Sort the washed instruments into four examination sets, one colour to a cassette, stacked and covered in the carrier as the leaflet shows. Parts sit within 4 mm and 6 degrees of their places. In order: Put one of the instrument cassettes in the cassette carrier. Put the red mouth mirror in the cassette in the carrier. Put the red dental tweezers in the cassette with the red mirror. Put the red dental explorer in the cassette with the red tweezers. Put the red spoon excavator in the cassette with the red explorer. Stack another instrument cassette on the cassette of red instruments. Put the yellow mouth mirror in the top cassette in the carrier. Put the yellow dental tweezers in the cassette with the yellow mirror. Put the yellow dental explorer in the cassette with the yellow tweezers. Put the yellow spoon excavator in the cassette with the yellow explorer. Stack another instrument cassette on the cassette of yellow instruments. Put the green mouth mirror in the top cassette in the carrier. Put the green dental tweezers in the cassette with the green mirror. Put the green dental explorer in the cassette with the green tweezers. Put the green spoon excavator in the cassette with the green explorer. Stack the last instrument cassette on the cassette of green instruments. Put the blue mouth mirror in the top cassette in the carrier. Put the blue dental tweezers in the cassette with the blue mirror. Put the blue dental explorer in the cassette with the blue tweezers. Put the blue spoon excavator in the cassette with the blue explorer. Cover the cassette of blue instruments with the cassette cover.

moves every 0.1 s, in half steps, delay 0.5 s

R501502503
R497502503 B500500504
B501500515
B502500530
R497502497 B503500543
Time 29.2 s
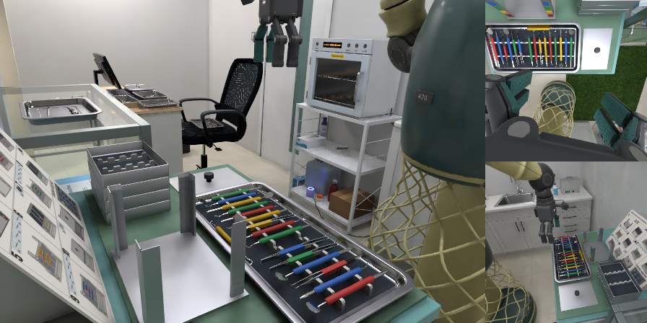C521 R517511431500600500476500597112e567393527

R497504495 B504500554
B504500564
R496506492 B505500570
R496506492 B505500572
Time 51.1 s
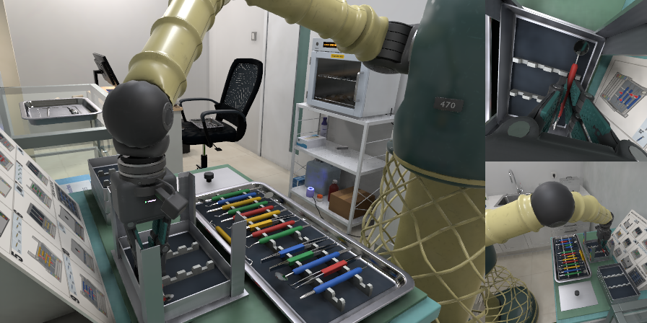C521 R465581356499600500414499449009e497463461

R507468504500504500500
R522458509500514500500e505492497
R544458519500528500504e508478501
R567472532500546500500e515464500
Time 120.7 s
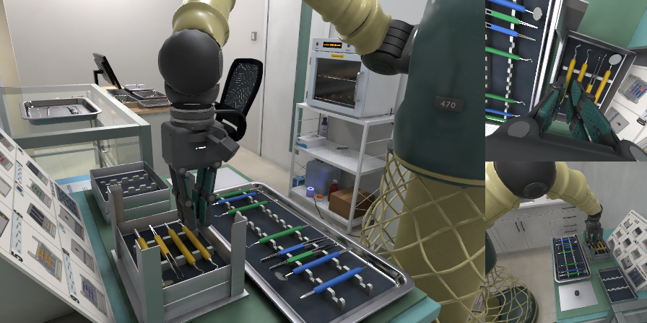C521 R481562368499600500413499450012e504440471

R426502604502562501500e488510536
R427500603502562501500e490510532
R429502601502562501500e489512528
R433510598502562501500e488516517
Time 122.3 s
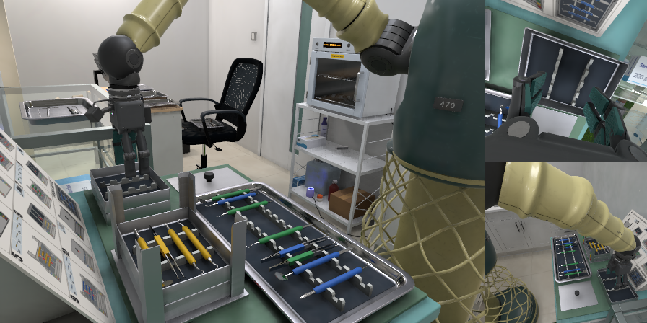C521 R438568426500600500447500585078e502434500

hold
hold
hold
hold
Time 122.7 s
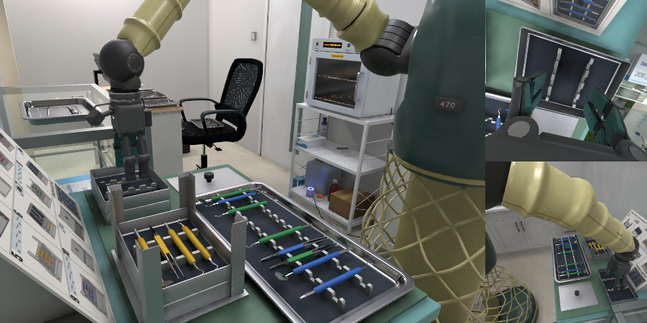C521 R438569426499600501448499586078e502434499

hold
R501498503
hold
R504498501
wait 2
R502512501
R504526501498500499500
R504534501
R501534503e476546477
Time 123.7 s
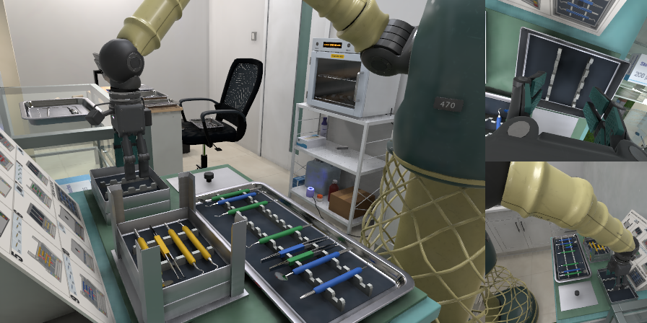C521 R438569426499600501448499586078e502434499

R502526501500500500500
R504516501
hold
R503500503500500500480
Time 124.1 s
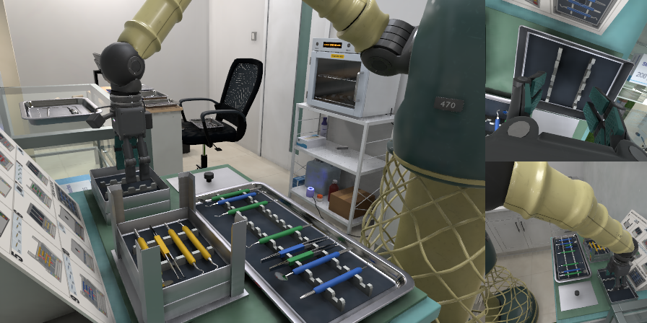C521 R439572426500600500448500586078e501435499

R501500503
hold
hold
R502498501
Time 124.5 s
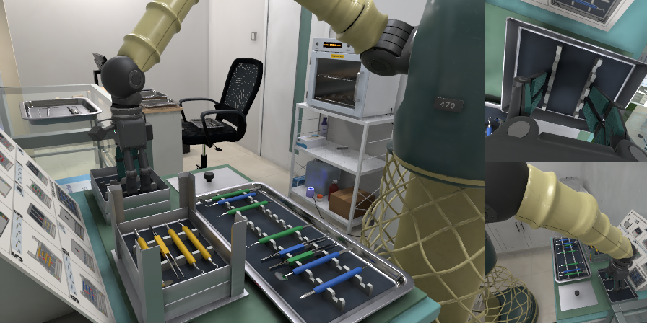C521 R439578426500600500448500586078e499439498

R502486501
R502466501
R504434499
R509410492
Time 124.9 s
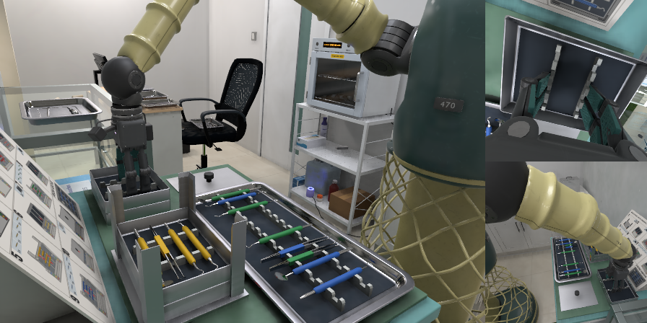C521 R439578426500600500448500586066e499439498

R519394475e518472491
R529394455e521472475
R544416430e520478445
R557442407e517490421
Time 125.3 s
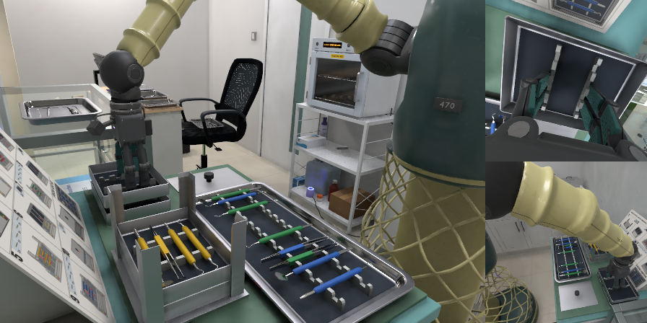C521 R439573426500600500448500586066e500437499

R564470394e512504405
R567488391e509514400
R568498394e508520397
R566500393497500501500e510524396
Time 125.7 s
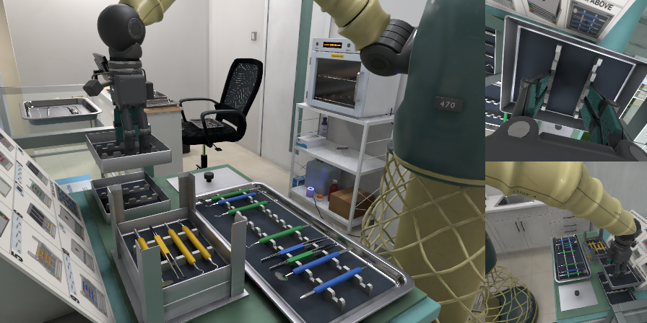C521 R443551419500600500449500586066e507426501

R567500391e512528397
R568498394e514530399
R560498404e511534407
R551500422
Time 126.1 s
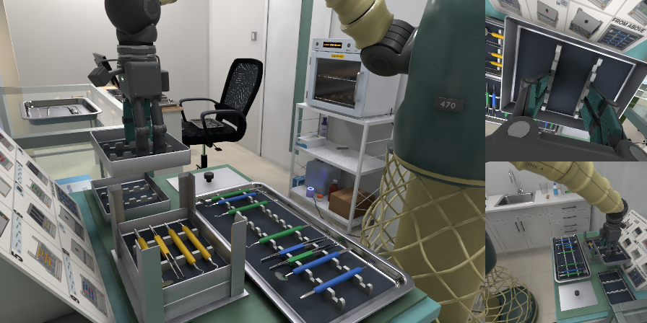C521 R456546396500600501448500586066e513422487

R532508452
R518514478
R506512496
R502508501
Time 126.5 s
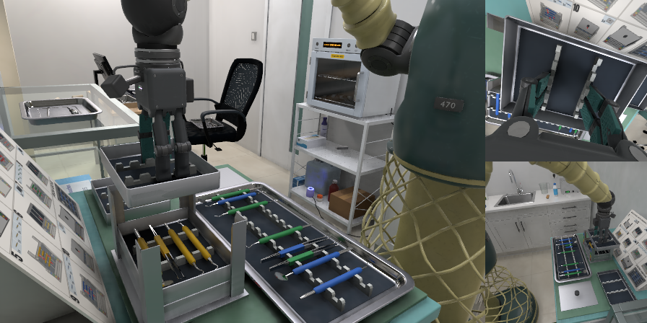C521 R470546372500600500449500586066e518422468

hold
hold
R501498503
hold
